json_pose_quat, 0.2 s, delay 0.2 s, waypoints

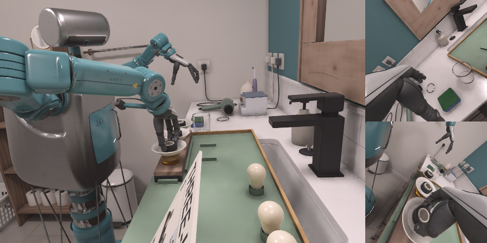R 423 -177 109, 0 0 -100, 27 96 0, 43, tips 16 18 124, 25 75 125, 7 76 125. L 428 333 227, 0 0 -100, -100 0 0, 96, tips 15 12 123, 21 -106 124, 4 -106 125. Base. Camera 567 -836 368, -14 95 -28, 99 11 -9
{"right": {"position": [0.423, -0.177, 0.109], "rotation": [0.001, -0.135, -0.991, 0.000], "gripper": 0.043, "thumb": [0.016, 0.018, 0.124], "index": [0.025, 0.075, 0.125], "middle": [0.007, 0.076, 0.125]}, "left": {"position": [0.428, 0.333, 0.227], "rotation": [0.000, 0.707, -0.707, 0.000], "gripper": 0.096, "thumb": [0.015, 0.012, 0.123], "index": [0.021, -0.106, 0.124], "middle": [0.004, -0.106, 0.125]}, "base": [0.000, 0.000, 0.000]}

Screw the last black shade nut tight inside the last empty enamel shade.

{"right": {"position": [0.424, -0.177, 0.109], "rotation": [0.003, -0.534, -0.845, 0.003], "gripper": 0.029, "thumb": [0.017, 0.040, 0.119], "index": [0.023, 0.064, 0.123], "middle": [0.006, 0.064, 0.122]}}
